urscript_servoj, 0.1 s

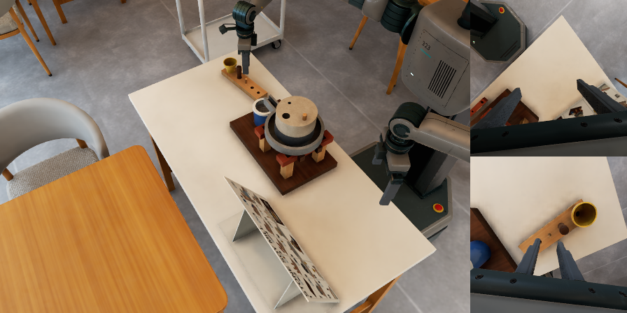R joints 99 76 -102 99 -88 87 -122, 531 -544 112, -1 1 -100, -58 -82 0, 39. L joints 119 44 -106 114 -69 86 34, 529 219 256, 0 0 -100, 54 84 0, 128. Torso joints 618. Base. Camera 1174 585 1258, -27 -53 -81, -87 49 -4
servoj([1.7344, 1.3208, -1.7757, 1.7304, -1.5331, 1.5190, -2.1232]) # right
rq_move(178) # right
servoj([2.0840, 0.7722, -1.8527, 1.9943, -1.2115, 1.5039, 0.5884]) # left
rq_move(0) # left
set_torso([0.618])
set_base([0.000, 0.000, 0.0000])

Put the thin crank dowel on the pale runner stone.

servoj([1.6980, 1.3248, -1.7848, 1.7299, -1.5547, 1.4737, -2.1308]) # right
set_base([0.000, 0.000, 0.0001])
